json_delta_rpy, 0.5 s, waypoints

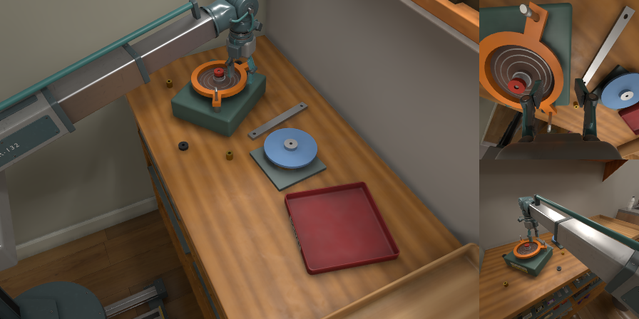R 861 144 147, 0 0 -100, 58 -81 0, 56. Base. Camera 419 -774 916, 28 60 -75, 90 -44 -1

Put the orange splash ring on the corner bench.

{"arm": {"position": {"x": -0.1, "y": 0.2, "z": -22.7}, "rotation": {"roll": 0.0, "pitch": -0.1, "yaw": -0.1}}, "base": {"forward": -0.1, "left": 0.0, "turn_left": 0.0}}
